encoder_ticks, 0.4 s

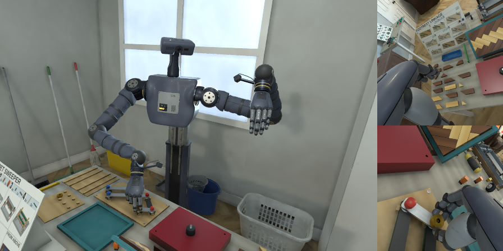R joints 47 23 -86 97 15 -64 67, 486 6 43, 0 1 -100, 95 32 0, 15, tips 11 34 123, 26 65 125, 6 64 125, -10 41 58, -21 40 52. L joints 8 78 34 116 83 -99 19, 408 453 470, 0 0 -100, -100 0 0, 96, tips 15 12 123, 21 -106 124, 4 -106 125, -13 -107 122, -28 -104 102. Torso joints 784. Base. Camera 1260 415 718, -92 -24 -30, -27 96 6
2580,2307,1074,3148,2216,1321,2813,15,11,34,123,26,65,125,6,64,125,-10,41,58,-21,40,52,2142,2936,2438,3367,2989,921,2265,96,15,12,123,21,-106,124,4,-106,125,-13,-107,122,-28,-104,102,784,0,0,2048

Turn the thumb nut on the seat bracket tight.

2538,2248,1112,3129,2148,1166,2955,0,21,64,108,21,48,119,5,46,116,-11,42,57,-21,41,51,2142,2936,2438,3368,2990,921,2266,96,15,12,123,21,-106,124,4,-106,125,-13,-107,122,-28,-104,102,784,0,0,2048
